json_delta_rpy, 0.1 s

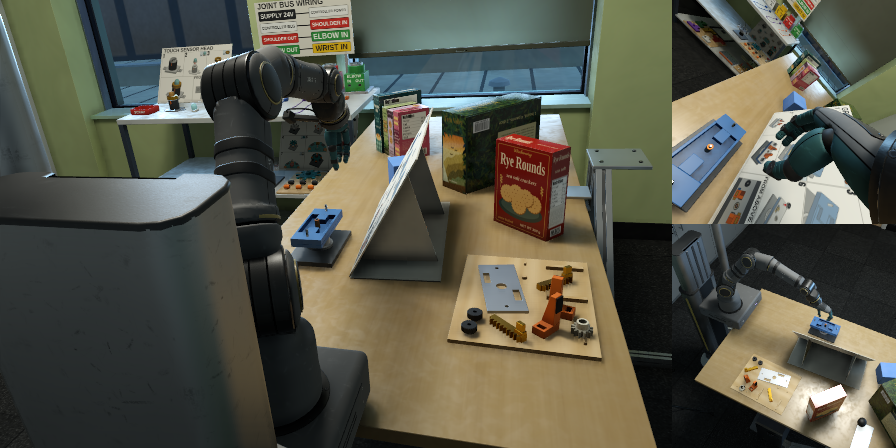R 629 65 225, 3 3 -100, 100 -2 2, 33, tips 13 17 104, 20 62 105, 6 62 106. Base. Camera -437 -282 586, 86 30 -41, 29 -95 -9

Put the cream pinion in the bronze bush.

{"arm": {"position": {"x": -3.8, "y": -24.0, "z": 17.1}, "rotation": {"roll": -0.1, "pitch": -0.2, "yaw": -0.9}}}
